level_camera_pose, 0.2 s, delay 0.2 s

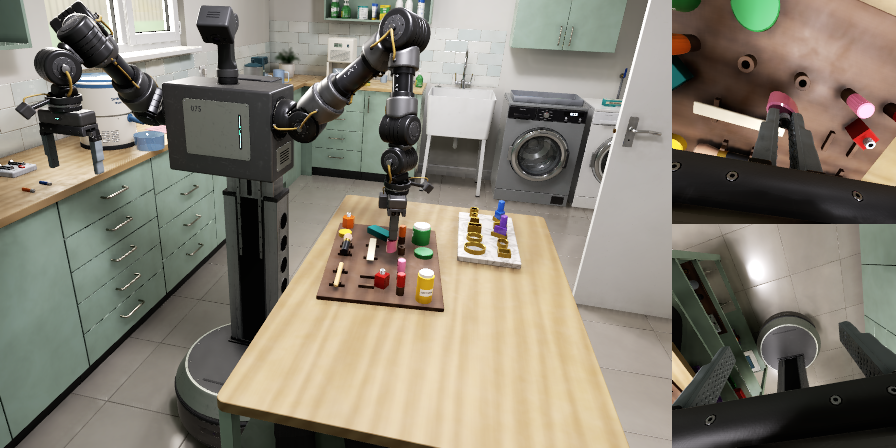R -562 342 1064, 0 100 0, -96 0 29, 110. L 175 564 1238, 0 100 0, -4 0 -100, 12. Base. Camera 665, 1 40 92, 100 -3 0
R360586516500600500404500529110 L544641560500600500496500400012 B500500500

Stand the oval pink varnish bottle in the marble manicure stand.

R360585516500600500404500529110 L568638568500600500505500400000
